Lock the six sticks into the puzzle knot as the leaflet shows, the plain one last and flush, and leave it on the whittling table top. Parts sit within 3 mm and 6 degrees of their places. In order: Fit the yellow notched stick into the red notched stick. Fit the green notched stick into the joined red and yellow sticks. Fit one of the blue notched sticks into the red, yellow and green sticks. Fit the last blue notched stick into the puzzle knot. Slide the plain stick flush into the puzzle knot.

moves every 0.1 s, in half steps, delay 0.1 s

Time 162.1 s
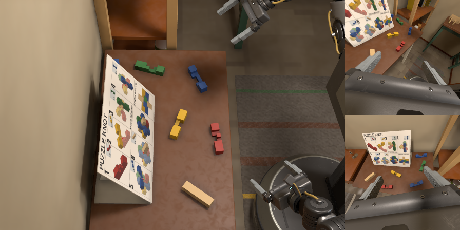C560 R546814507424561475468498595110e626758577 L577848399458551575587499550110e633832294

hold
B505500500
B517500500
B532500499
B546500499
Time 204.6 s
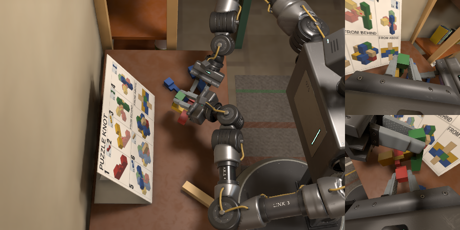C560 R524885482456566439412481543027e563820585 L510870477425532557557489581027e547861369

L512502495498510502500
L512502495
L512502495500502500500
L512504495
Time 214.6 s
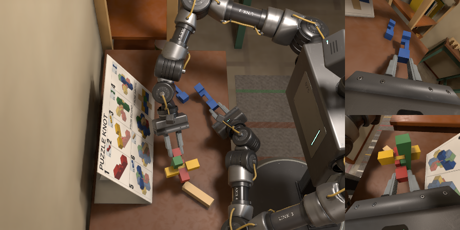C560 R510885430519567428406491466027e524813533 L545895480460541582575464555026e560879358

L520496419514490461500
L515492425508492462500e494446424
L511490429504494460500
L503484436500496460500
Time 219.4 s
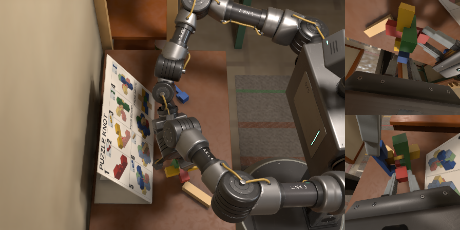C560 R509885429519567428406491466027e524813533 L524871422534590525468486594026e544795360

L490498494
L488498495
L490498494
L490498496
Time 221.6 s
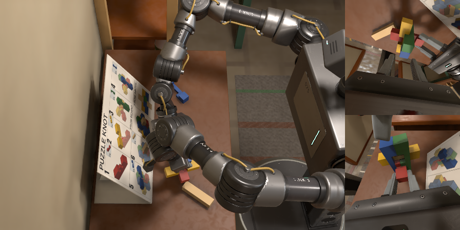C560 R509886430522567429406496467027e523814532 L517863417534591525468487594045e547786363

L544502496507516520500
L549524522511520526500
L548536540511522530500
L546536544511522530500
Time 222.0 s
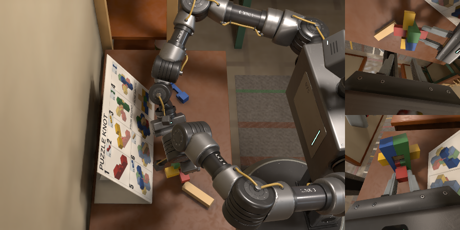C560 R510885429525566429406500467027e523814531 L525863416525593526480478596045e550785351

L544534546513522531500
R500498500498500502500 L542534546513520531500
L538534546513520531500
R500498500498500502500 L534534548511520531500
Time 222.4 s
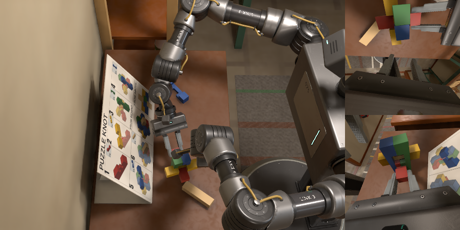C560 R510885430524566429406499467027e523814531 L534870425509594532500468595045e550790346

R500498502498500502500 L526532553511520531500
R500498502498500504500 L523532555511518531500
L517530557511518532500
L513530557512516533500
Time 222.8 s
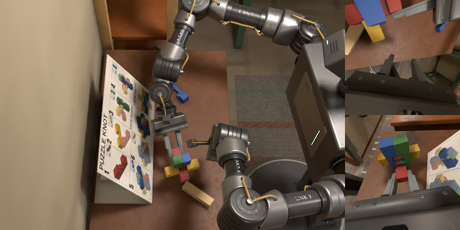C560 R509885430523566429406497467027e523814532 L540877435493592539521463590045e547795349

R500498500500500502500 L505528560512516533500
R500498500498500504500 L499528564510516536500
L491526566508516536500
R502500500498498502500 L487526567508514536500
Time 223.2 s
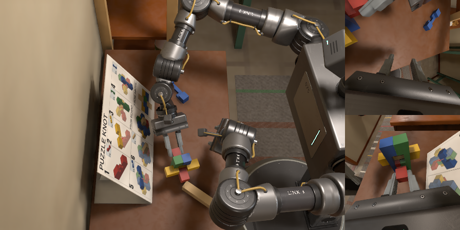C560 R509885430521567429406495467027e523813532 L541883448477585548540464584045e542802359

L479524569508514536500
R500500500500500502500 L473522571508514536500
L469522574508512536500
R500498500498500502500 L463522576506512538500e492564546
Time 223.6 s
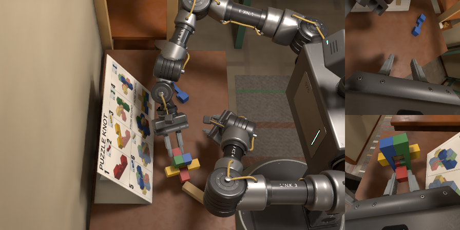C560 R510885430521567429406494466027e523813532 L537888462462574555557472577045e539813370

R500498500498500502500 L459520576504512538500e496562542
R500500500498500502500 L458520578504514538500e500562536
L455520576504512536500e504558538
L455518572504512534500e506544542
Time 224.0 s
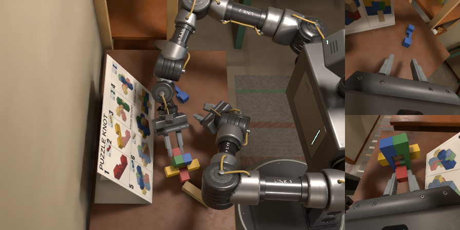C560 R509885430520567428406492467027e524813533 L530892478450561561569486571045e538826379

L463514558503510528500e504526536
L474508539503508520500
L487502521
L496500506500502504500
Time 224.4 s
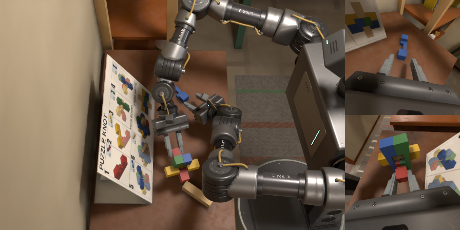C560 R509886430520567428406492467027e524814533 L522895490444550566575499566045e539832387

hold
hold
hold
L494510504502498500500
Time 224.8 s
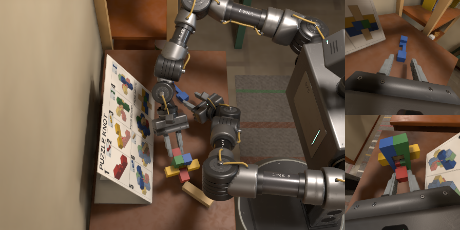C560 R509886430520567428406492467027e524814533 L522895491443549566576500565045e539832387

L488522511
L487534515500498502500e507540512
L485534517500498502500e508550506
L487534515e508544506
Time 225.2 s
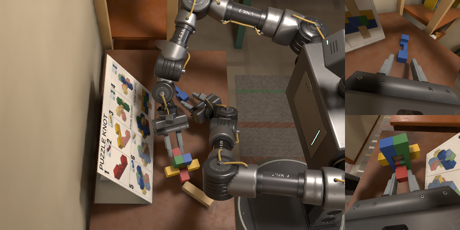C560 R509886430520567428406492467027e524814533 L519900493442548566575500566045e540836389

L489524513
L494514506
hold
hold
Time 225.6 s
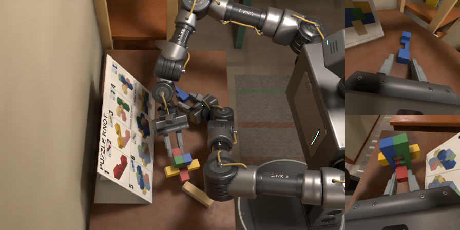C560 R509886430520567428406492467027e524814533 L517905495442548566575500566045e541842391

L502500500500500500460
L502500500500500500460
L502500500500500500460
L500500500500500500467
hold
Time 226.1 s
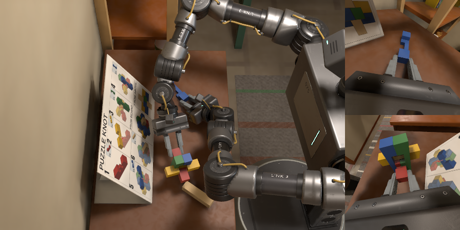C560 R509886430520567428406492467027e524814533 L518905495442548566575500566027e541842391

hold
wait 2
L502482498
L504460494
R500496500 L509428488500502506500
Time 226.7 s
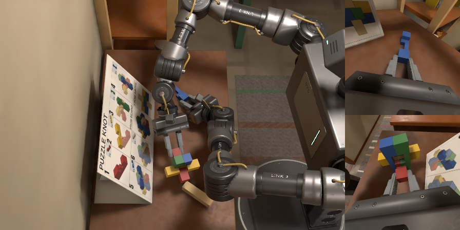C560 R509886430520567428406492467027e524814533 L518904495442548566575500566027e541842390

R500496500500498502500 L513408479501508514500
R498494502 L517402471501514524500
R498496504500498500500 L516408465501518530500
R496494506500498498500 L516414463502520534500
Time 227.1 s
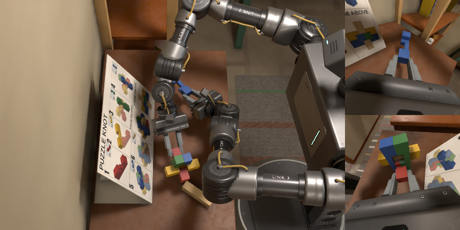C560 R509885430520567428407491466027e524813533 L520887491441542569578507562027e539831384

R496494506 L516416463502522536500
R496492506500496500500 L516416463502522536500
R496492508500496500500 L516416463502522536500e504458448
R494490508500496498500 L516418463502520534500
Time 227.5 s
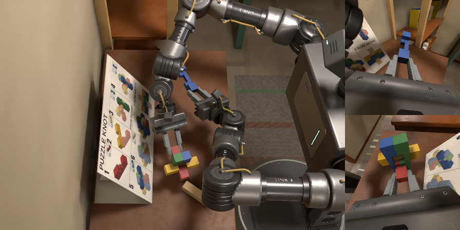C560 R508884431522567429407492464027e524812533 L523870484443528578582526551027e538819374

R492488510500496498500 L516418463502520536500
R490486510500494498500 L514420461502520536500
R491486512500494500500 L512422461504522536500e513478433
R493484512500492498500 L510424461504522534500e517472435
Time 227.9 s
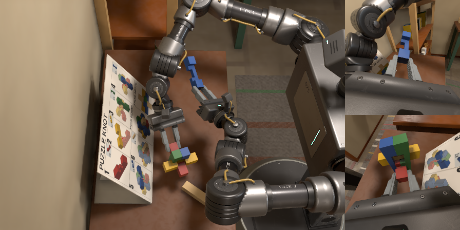C560 R507882433525567430408493461027e524811533 L527853476450515585580546539027e540813362

R491482512500492498500 L510428461502520534500e521472439
R491482512500492498500 L508432460502520536500e523472439
R491480512502492498500 L506434458502520536500e525470439
R491478512502490498500 L502438456502520534500e527470441
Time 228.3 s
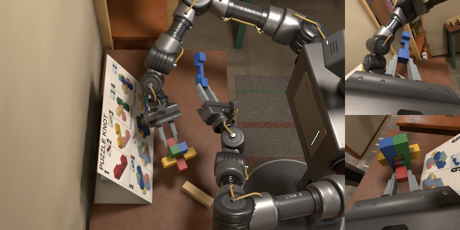C560 R505879436529567432410494456027e524808532 L529839468461502592571564529027e544806349

R490476510500490498500 L498440456502520534500e529472443
R492474508500488498500 L494446454502520536500e530478447
R492472506502488498500 L490452454504520536500e528480451
R492470504502488498500 L486460453504518534500
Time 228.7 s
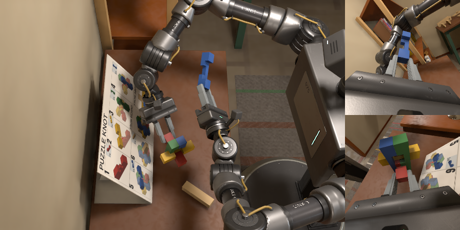C560 R503874438535567435414495449027e524805530 L528826459475493597556580520027e550800337

R496468502502488498500 L480466449502518536500
R498464498500488498500 L472474447502518536500
R498464494500486496500 L461482446502518536500
R500464492502486496500 L451494444502518536500
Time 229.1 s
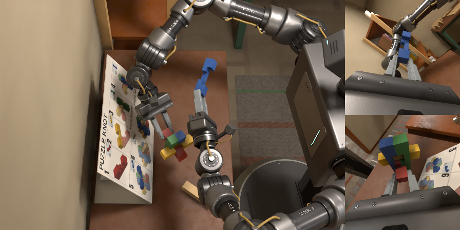C560 R502868439541567439419497442027e524800526 L524819448491487599537592515027e554799330

R502464490502486498500 L441504441500516536500
R503464488502488498500 L431518439500514536500e486540507
R503466486500490498500 L425528439500514534500e477554519
R504474490500492498500 L419538442499514532500
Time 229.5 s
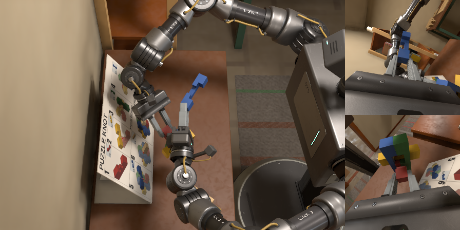C560 R502860437548567444425499434027e524795519 L512820436506487599514598512027e554805328

R502482492500492498500 L419544446499512528500
R502488496 L434554455501508522500
R502492496 L452558466501506516500
L477554481500502508500
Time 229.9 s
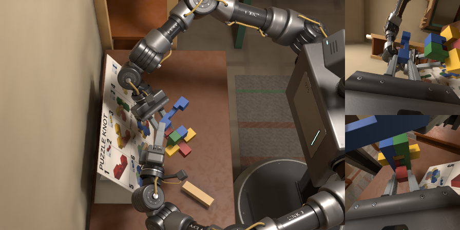C560 R502856435552567447428500431027e524793514 L497829425517490598494599511027e548822335

L494542494
L502522500
L502508502
hold
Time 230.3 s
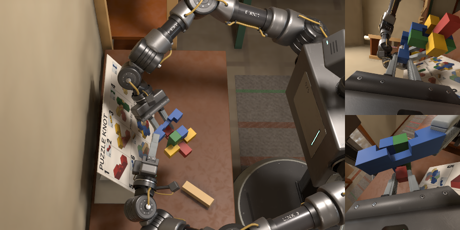C560 R502856435552567447428500431027e525792514 L494838422518490598491599511027e547831338

hold
hold
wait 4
L504498500
L508500496502502502500
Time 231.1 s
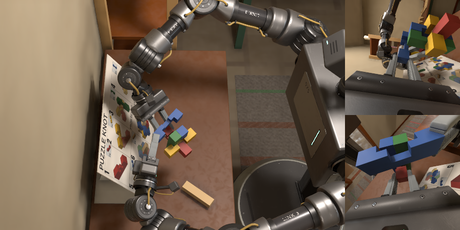C560 R502856435552567447428500431027e525792514 L494838422518490598491599511027e547831338

L510502494
L510504494502502502500
L512502493
L512502493
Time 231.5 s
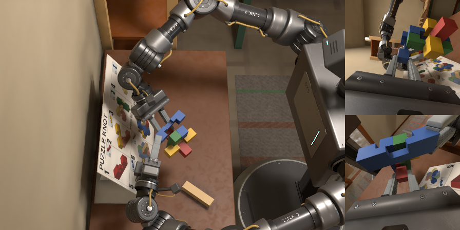C560 R502856435552567447428500431027e525792514 L496838421519489598490599513027e548832337

L510500498
L508500502
L506500506
L506500506
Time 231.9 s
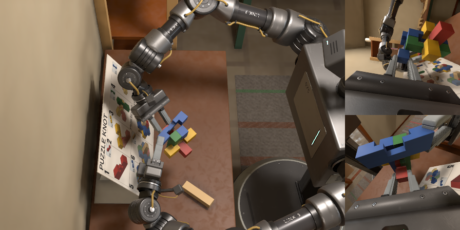C560 R502856435552567447428500431027e525792514 L497839421519489598490599513027e548831335

L504500506500506500500
L502500504498512500500
L502500504498518502500
L502502502498516502500
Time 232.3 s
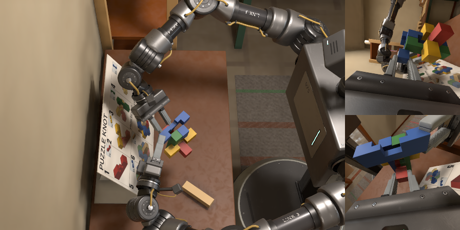C560 R503856435552567447428500431027e525792514 L498839422525490596490599512027e548832337

L502506500500510500500
L504508496500504500500
L506508494
L504510496498500500500
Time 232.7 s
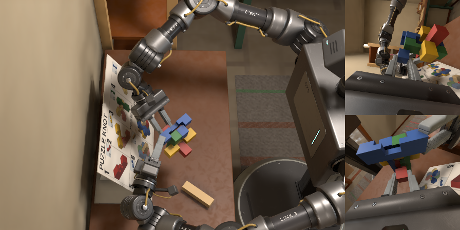C560 R502856435552567447428500431027e525792514 L498840421531491595491599513027e546838342

L500512500498500498500
L500512502496500496500
L500512502496500496500
L500512500496500496500
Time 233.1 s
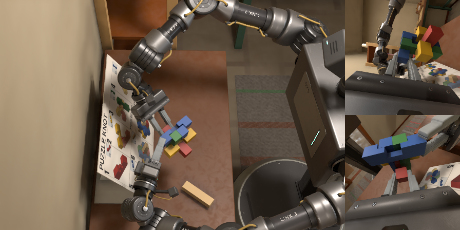C560 R502856435552567447428500431027e525792514 L498842421531492595492599510027e547839341

L500512500496500496500
L500512500496500496500
L500512502498500496500
L500512502498500496500
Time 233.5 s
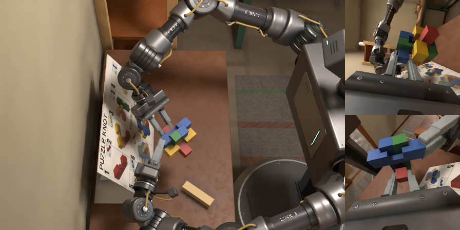C560 R502856435552567447428500431027e525792514 L498845421531494595495600508027e547839341

L500512502496500496500
L500512500496500496500
L500512500494500494500
L498510502490500490500
